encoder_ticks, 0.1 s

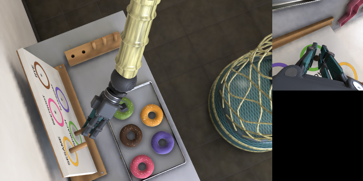R joints 112 11 25 93 -22 25 -145, 932 -1 115, 70 46 -55, 8 71 70, 14. Torso joints 771. Camera 843 234 1428, -8 -24 -97, -95 32 0
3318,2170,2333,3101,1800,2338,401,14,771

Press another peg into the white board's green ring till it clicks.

3320,2170,2332,3105,1799,2343,401,0,771
